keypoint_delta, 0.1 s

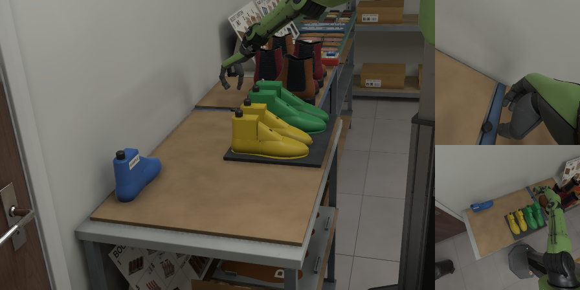R 16 636 1958, 0 100 1, -89 0 46, 32, tips 14 23 125, 24 70 126, 6 70 125, -10 41 66. Base. Camera 746, -3 41 91, 100 7 0

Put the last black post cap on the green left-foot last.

R500529500504501498496501502t500500500i500500500m500500500r500500500
